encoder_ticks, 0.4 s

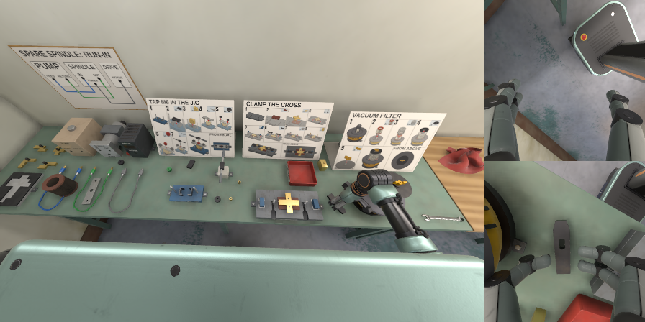R joints -10 40 100 39 -87 -112, 370 -428 890, 0 0 -100, -48 88 0, 35, tips 0 -27 130, 12 26 130, -12 26 131. L joints -58 32 123 18 -62 69, 108 330 832, 0 0 -100, -64 -77 0, 126, tips 0 75 145, 12 -74 147, -12 -74 147. Torso joints 861. Base. Camera 120 3 1609, 54 2 -84, 3 -100 0
1931,2502,3181,2492,1056,770,35,0,-27,130,12,26,130,-12,26,131,1387,2409,3443,2258,1346,2830,126,0,75,145,12,-74,147,-12,-74,147,861,0,0,2048

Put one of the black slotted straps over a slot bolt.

1935,2493,3167,2486,1064,763,39,0,-29,130,12,26,131,-12,26,131,1388,2407,3443,2257,1343,2830,126,0,75,145,12,-74,147,-12,-74,147,861,0,0,2048
